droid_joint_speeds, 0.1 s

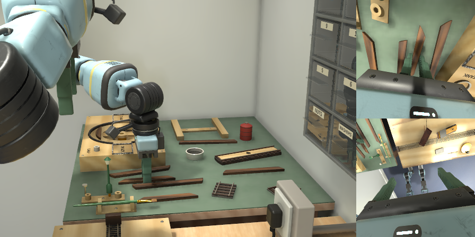R joints 135 25 -67 103 -69 115 -95, 422 -95 1119, 0 0 -100, 0 -100 0, 110. L joints 116 37 -97 86 87 -81 49, 575 224 813, 0 0 -100, -1 100 0, 16. Torso joints 366. Base. Camera 479 -835 1316, 16 94 -31, 99 -17 0

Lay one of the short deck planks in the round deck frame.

[0.00, 0.00, 0.00, 0.00, 0.00, 0.00, 0.00, 0.00, 0.04, 0.01, 0.03, 0.03, 0.02, -0.05, 0.01, 0.89, 0.000, 0.000, 0.000, 0.00]
